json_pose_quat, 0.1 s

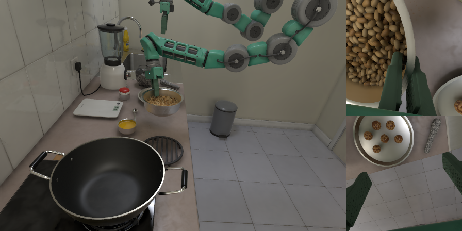R 546 -161 384, 0 0 -100, 0 -100 0, 104. L 536 189 138, -18 31 -93, 47 -81 -36, 8. Base. Camera 455 1102 593, -1 -86 -51, -99 -5 9
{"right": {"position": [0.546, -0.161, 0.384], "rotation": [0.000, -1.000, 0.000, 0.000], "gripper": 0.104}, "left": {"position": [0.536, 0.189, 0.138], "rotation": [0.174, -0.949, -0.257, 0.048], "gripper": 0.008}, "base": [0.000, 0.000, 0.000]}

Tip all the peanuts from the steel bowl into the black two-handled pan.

{"right": {"position": [0.546, -0.160, 0.385]}, "left": {"position": [0.537, 0.189, 0.140], "rotation": [0.181, -0.948, -0.256, 0.049], "gripper": 0.000}, "base": [0.024, 0.049, -0.033]}
